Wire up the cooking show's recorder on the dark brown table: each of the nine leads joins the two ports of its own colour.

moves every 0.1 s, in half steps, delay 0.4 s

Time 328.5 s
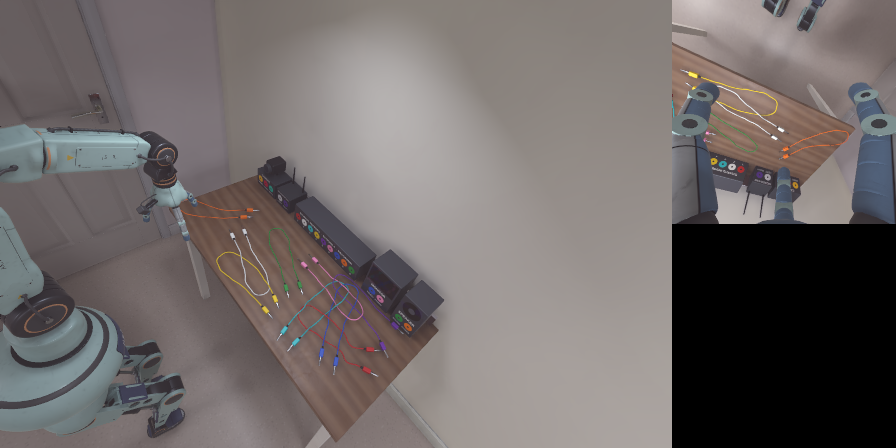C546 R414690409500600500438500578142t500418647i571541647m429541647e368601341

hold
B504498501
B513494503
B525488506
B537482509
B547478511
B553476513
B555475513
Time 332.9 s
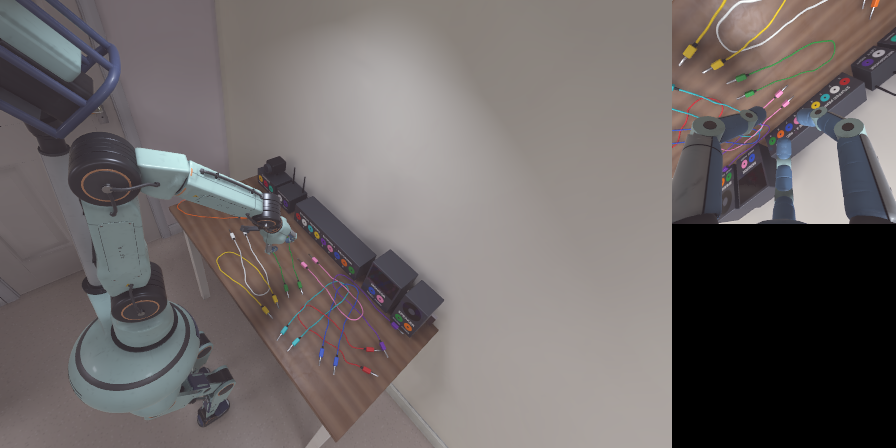C546 R495705412515591538543460581036t500471647i521512647m479512647e420601356

R533516482508532500500
R531516483508530500500
R533516482508530500500
R533516484506530501500
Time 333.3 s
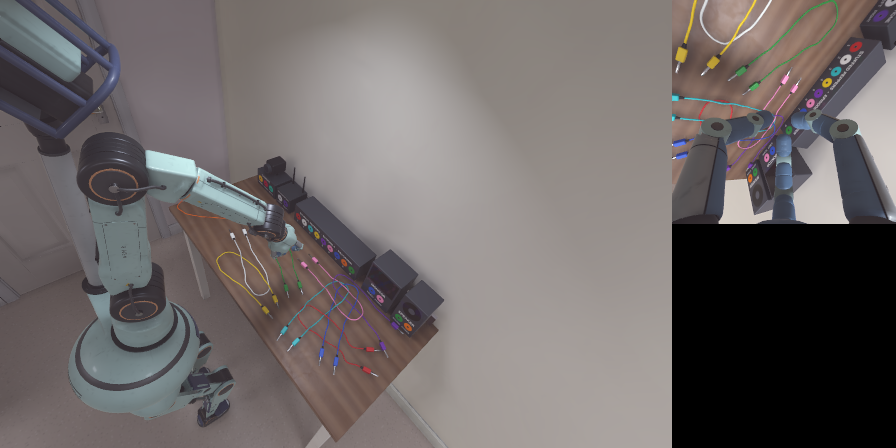C546 R502708409524589539561455565020t500479645i514508644m486508644e423601358

R533516484506530499500
R533514484506530499500
R533516482506530499500
R535516482506530499500
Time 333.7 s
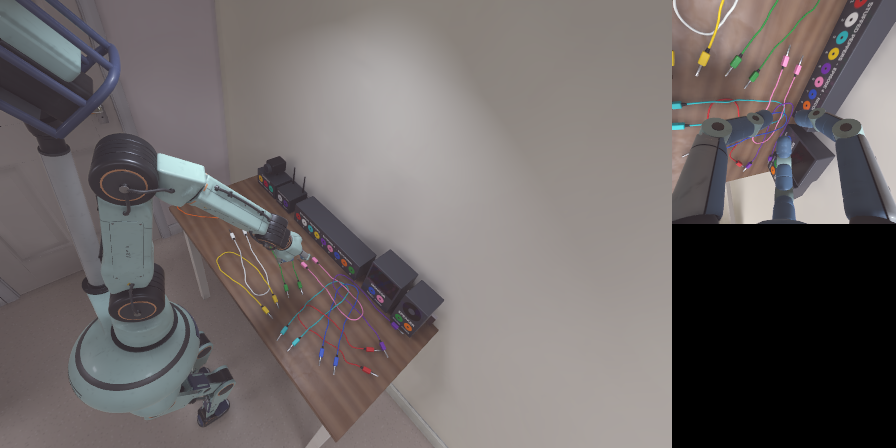C546 R509711405531587538573453549029t500477646i519511647m481511647e427602359

R533516484506528499500
R531516485506528499500
R531516483506528499500
R533516482506528499500
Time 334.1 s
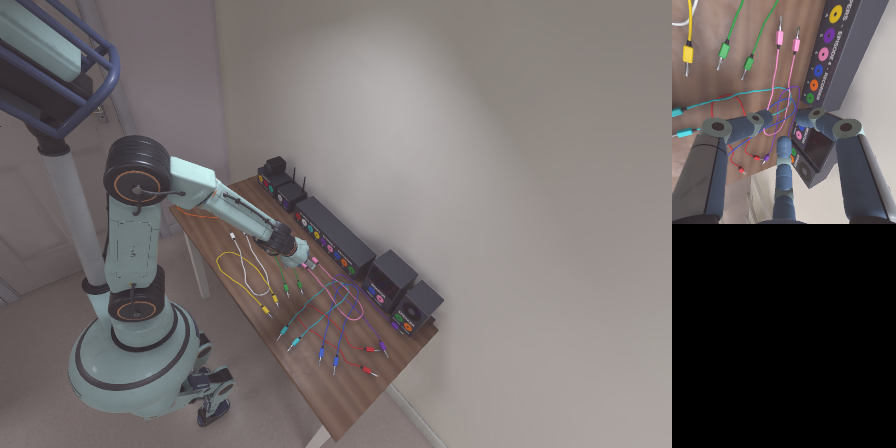C546 R518715401540585534583451526030t500477646i520511647m480511647e431603361

R531514485504526499500
R521508491502516500500
hold
hold
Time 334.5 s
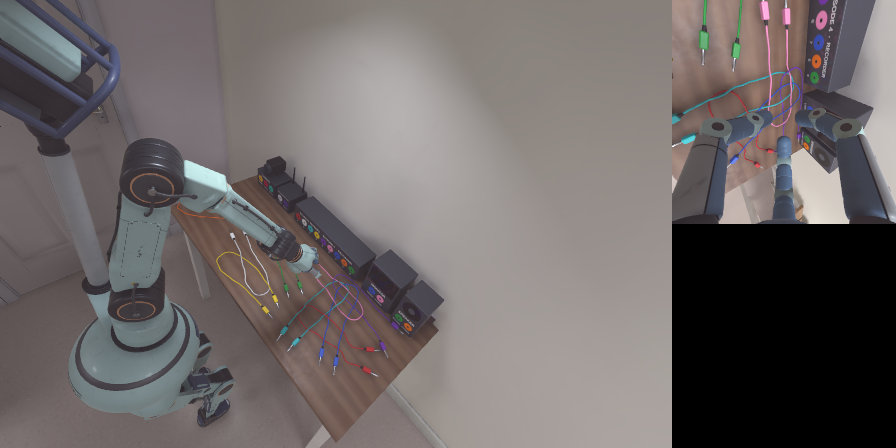C546 R525718398547583529586449506030t500477646i520511647m480511647e437604362

R500500500500500498500
R500500500
hold
R502502500500502500500
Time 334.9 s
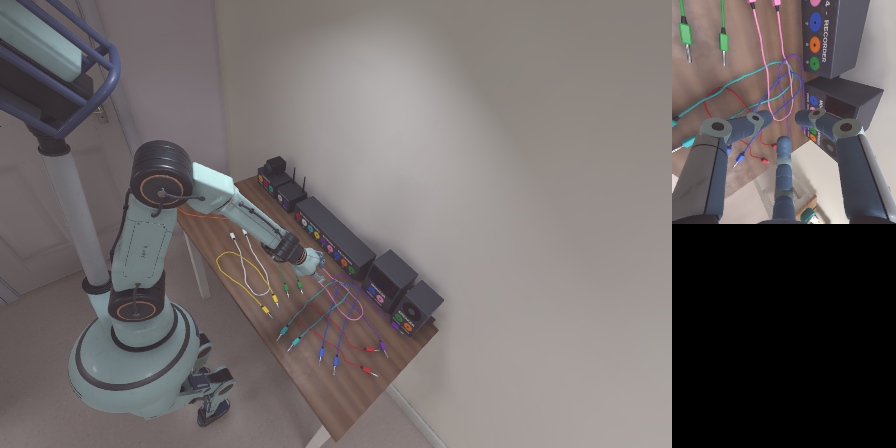C546 R529720396550583525586449497030t500477646i520511647m480511647e440606363

R515508493502512500500
R528512488504522499500
R533516484506526499500
R533516482503526497500
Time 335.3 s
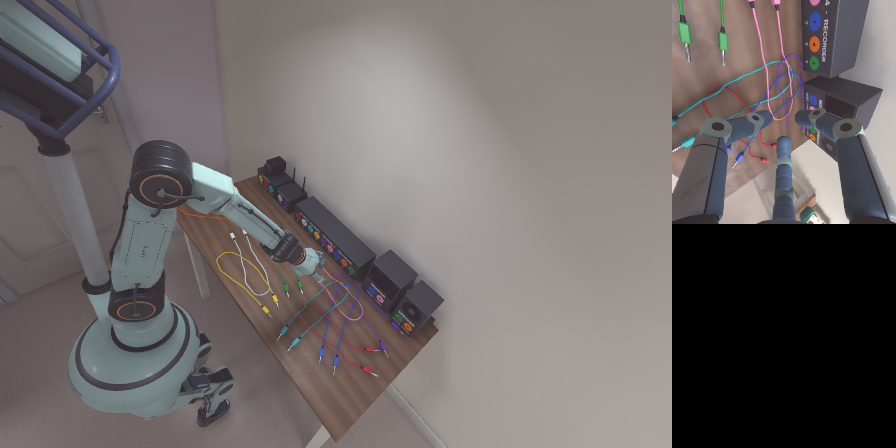C546 R529720396550583525586449497030t500477646i520511647m480511647e440606363

R533514482503528497500
R531514485503528497500
R533516484503528497500
R533516484503526497500
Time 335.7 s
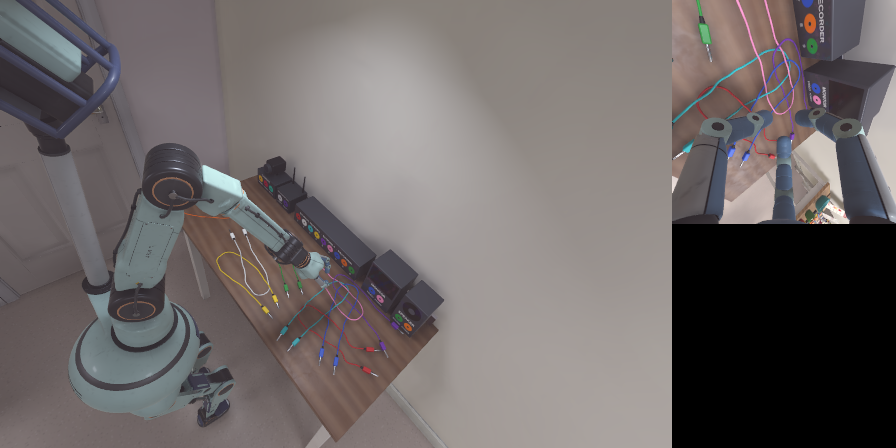C546 R535723393554582519584449482030t500477646i520511647m480511647e444607365

R533516484503526497500
R533514484503528495500
R533516484503528495500
R533516484503526495500
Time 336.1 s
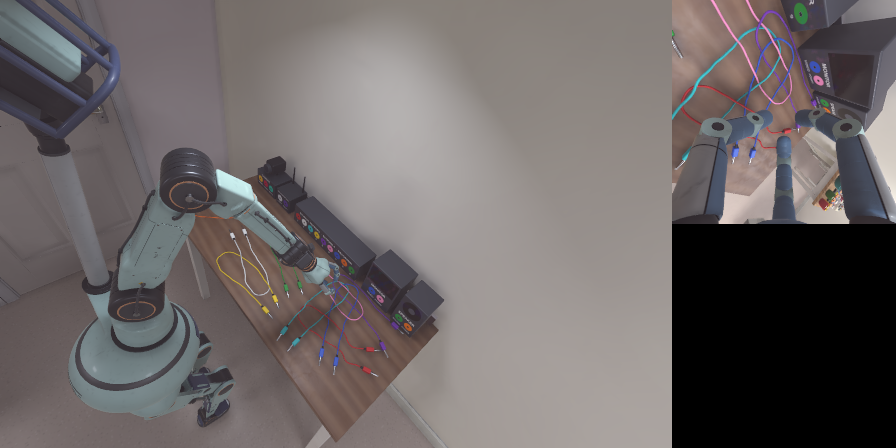C546 R541725390558580511578448465030t500477646i520511647m480511647e450610367

R533516484503526495500
R533516484501526496500
R533516484501528496500
R533516484503528495500
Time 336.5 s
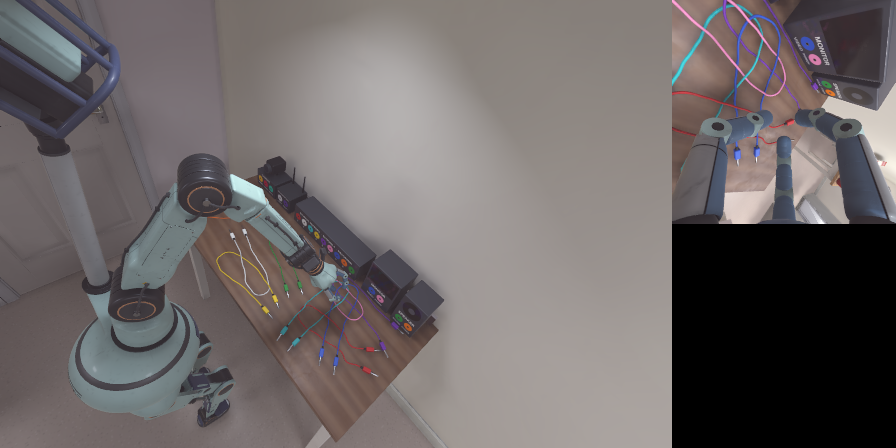C546 R550730385562579499566447447030t500477646i520511647m480511647e457614369

R533516482503528495500
R533516482503526495500
R533516484503526493500
R533518484503528493500
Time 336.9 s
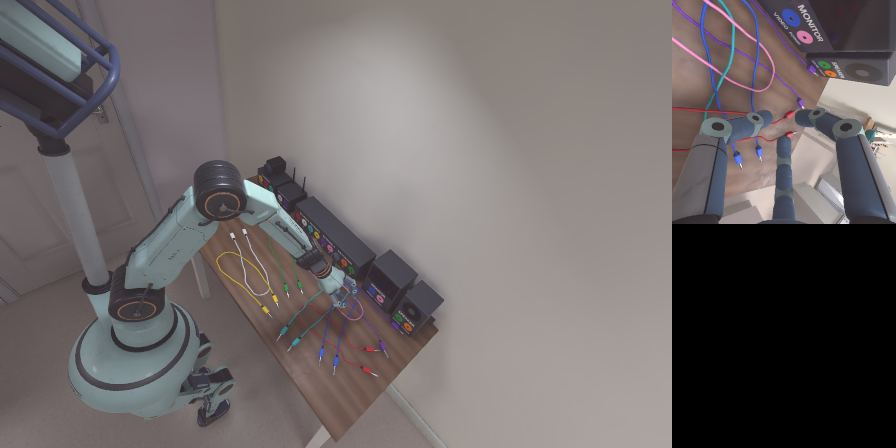C546 R557733382563577488552447434030t500477646i520511647m480511647e463619372

R531518485505528493500
R531518485505528493500
R533518482505528493500
R533518482503528493500
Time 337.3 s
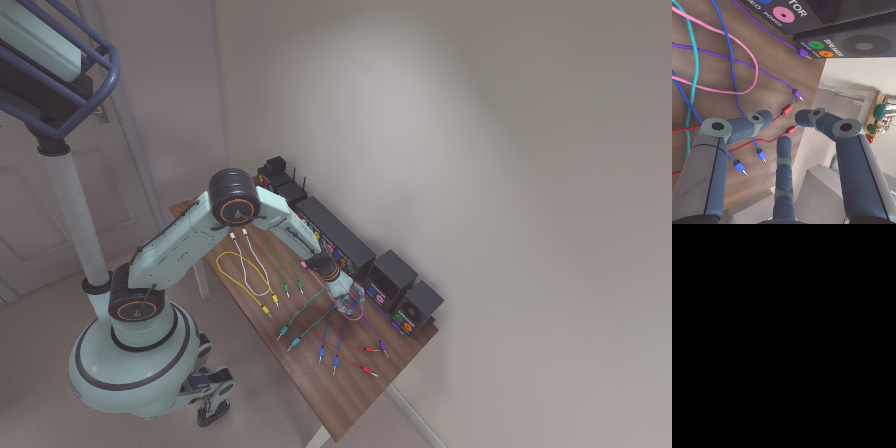C546 R565737378562575477536447423030t500477646i520511647m480511647e470625374

R531518485505528493500
R531518485505528493500
R531518483505528493500
R531520483505528493500
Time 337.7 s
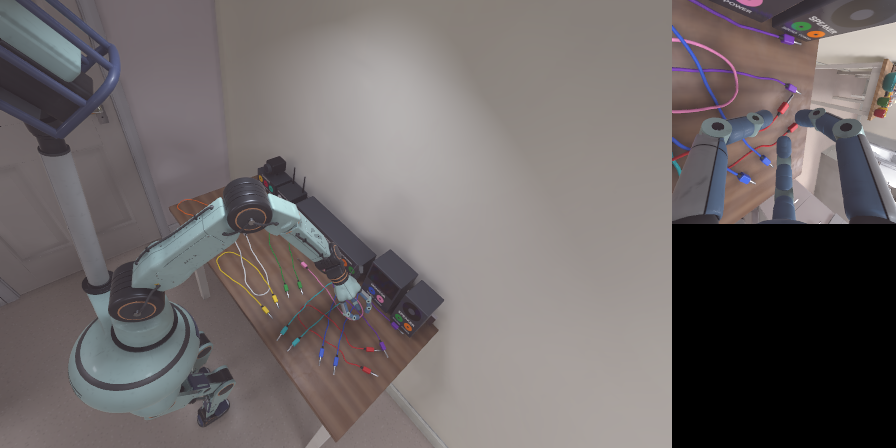C546 R572741374560573467516449416030t500477646i520511647m480511647e477632376

R531520485506528490500
R531520485506528490500
R529520485506528490500
R529524485506528492500
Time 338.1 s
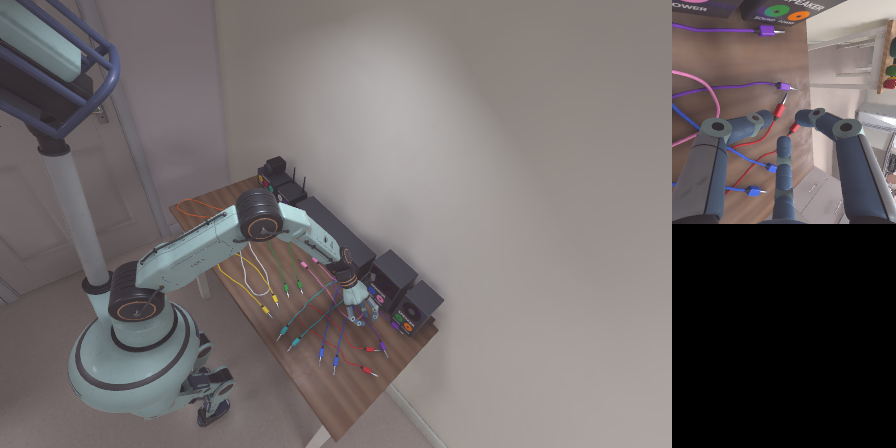C546 R579745370555572457494452413030t500477646i520511647m480511647e483640377

R528526486506526492500
R524528487506526492500
R518532490508526492500
R513536495509526494500
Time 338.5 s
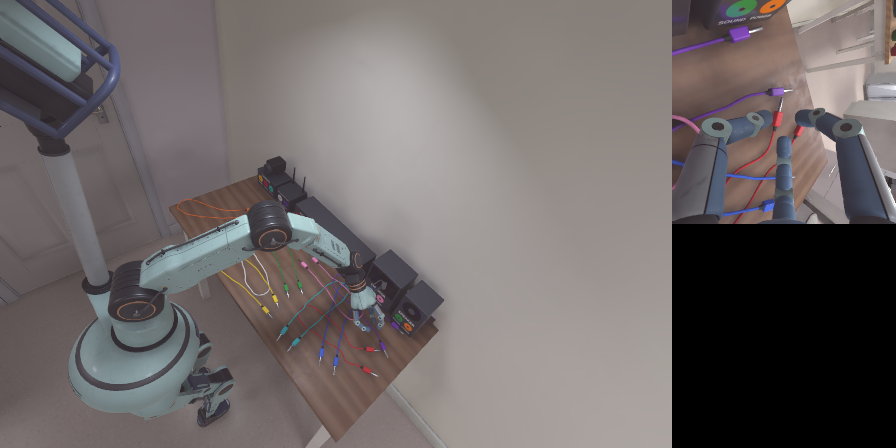C546 R585749366549571449473457414030t500477646i520511647m480511647e489650378

R505534497507526496500
R502528498505524497500
R500514500503514497500
hold
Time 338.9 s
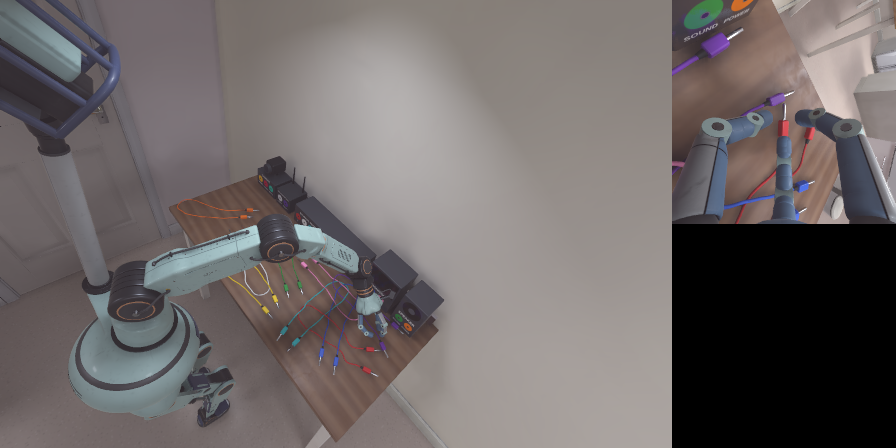C546 R590756364542572444454464419030t500477646i520511647m480511647e495661378

R500500500
hold
R504500499
R514502491
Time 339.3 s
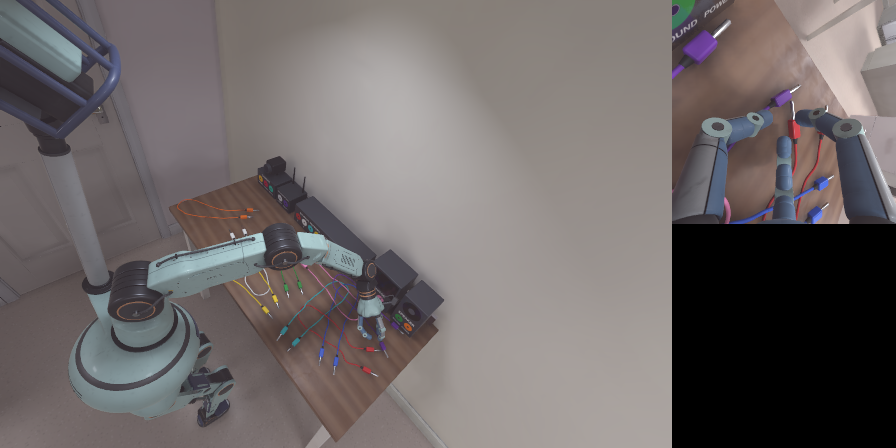C546 R590761363535573441442468425030t500477646i520511647m480511647e498670378

R527504482
R532510477500502500500
R532516478
R521524485
R508524492
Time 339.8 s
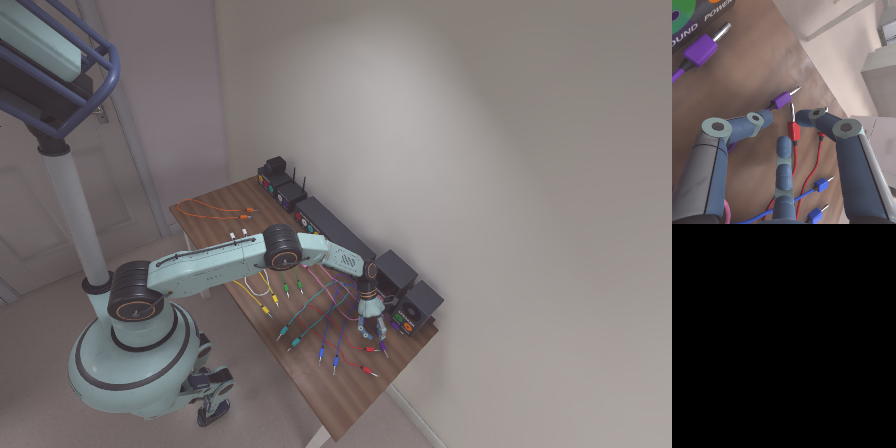C546 R591761363535573441442468425030t500477646i520511647m480511647e498671378

R502516498
R500506500
hold
hold
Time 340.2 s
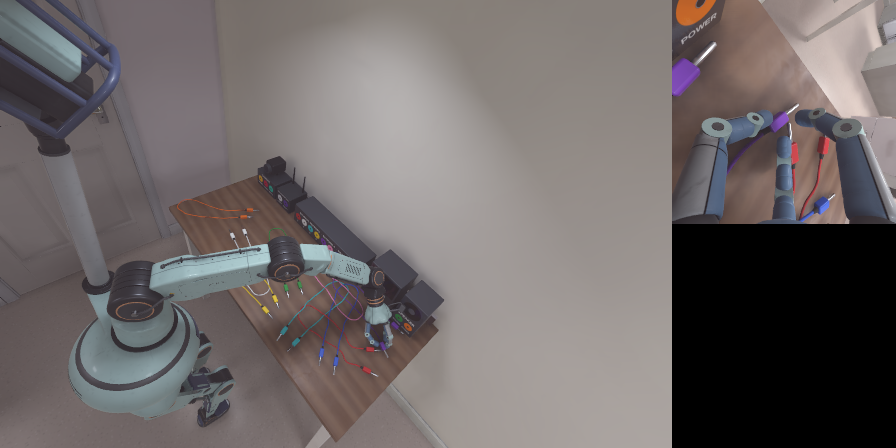C546 R598764358534573441441468426030t500477646i520511647m480511647e501680375

R500504500t500511501i490494500m510494500
R500506500
R500506500t500508501i493496500m507495500
R500504500t500504497i492495495m508494495
Rt500509493i487493491m515489489
